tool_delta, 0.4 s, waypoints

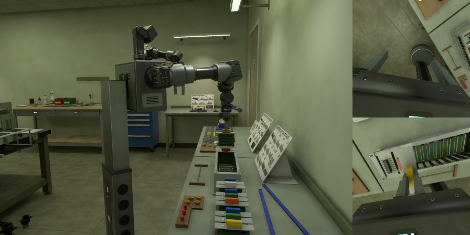R 312 341 1696, -1 100 0, -16 0 -99, 13. L 21 127 2139, 0 100 0, 49 0 -87, 110. Base. Camera 605, 0 15 99, 100 2 0

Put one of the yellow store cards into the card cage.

R500487526500501500487 L500500500
